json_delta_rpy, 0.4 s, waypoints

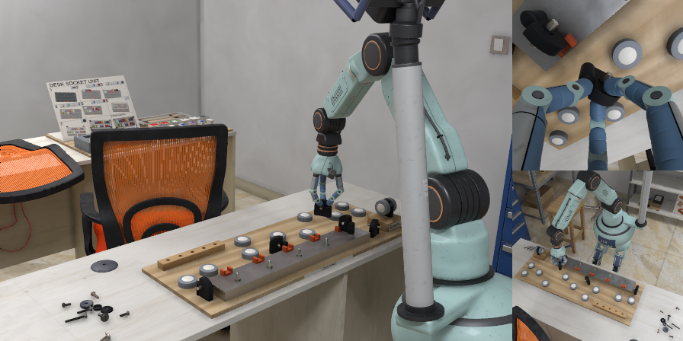R 456 -151 125, 1 -1 -100, 93 37 1, 15, tips 0 -14 146, 14 8 146, -14 8 146. Base. Camera -651 1129 748, 71 -64 -30, -67 -75 2

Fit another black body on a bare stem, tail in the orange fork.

{"arm": {"position": {"x": -56.7, "y": 65.9, "z": 3.1}, "rotation": {"roll": 0.5, "pitch": 0.1, "yaw": -15.5}, "grip": 0.00, "thumb": {"thumb_x": 0.0, "thumb_y": 3.5, "thumb_z": -1.6}, "index": {"index_x": -5.4, "index_y": -2.7, "index_z": -2.9}, "middle": {"middle_x": 5.1, "middle_y": -2.5, "middle_z": -2.2}}, "base": {"forward": -0.2, "left": 0.2, "turn_left": 0.0}}
